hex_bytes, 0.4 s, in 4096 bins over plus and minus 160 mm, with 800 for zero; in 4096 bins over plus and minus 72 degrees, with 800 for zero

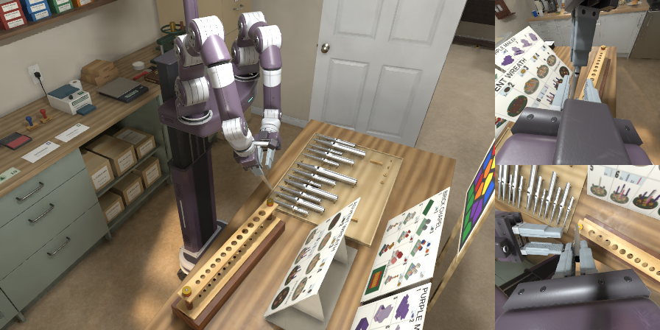R 33 788 936, 32 91 26, 6 26 -96, 14. L 52 809 988, -18 34 -92, -90 31 29, 29. Base. Camera 1147, 0 63 77, 100 0 0

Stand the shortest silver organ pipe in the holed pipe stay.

7FE8007FF800800800E95960805798800800800AFD800800800
